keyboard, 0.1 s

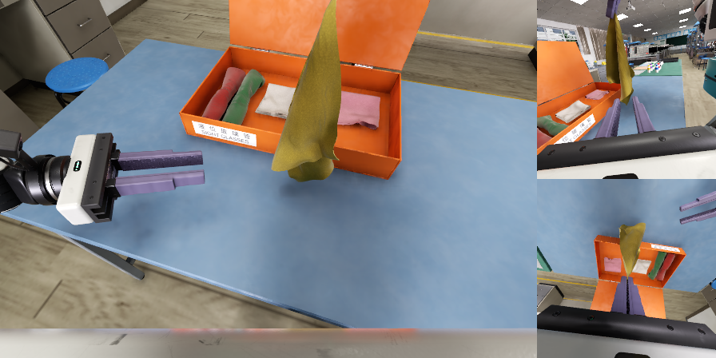R 69 86 298, 14 87 48, -96 0 28, 2. L -114 312 241, 96 15 23, 23 -1 -97, 28. Base. Head 0 55. Camera 461, 0 82 57, 100 0 0

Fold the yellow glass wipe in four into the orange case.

R> x2
